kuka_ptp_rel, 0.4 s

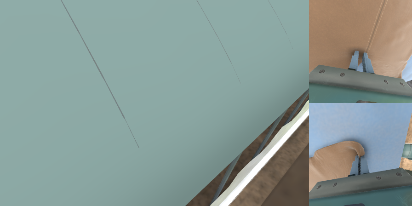R joints 95 68 -97 129 90 -87 146, 347 -258 25, 0 0 -100, -100 -8 0, 3. L joints 93 23 -98 77 106 -67 50, 536 32 19, 1 -34 -94, -1 -94 34, 13. Torso joints 261. Base. Camera 1344 -1074 1065, -57 49 -66, 64 77 2

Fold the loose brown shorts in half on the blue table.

R: PTP_REL {A1 0.01, A2 0.11, A3 0.05, A4 0.19, A5 -0.02, A6 0.09, A7 -0.01}
R: GRIP(43.4)
L: GRIP(14.0)
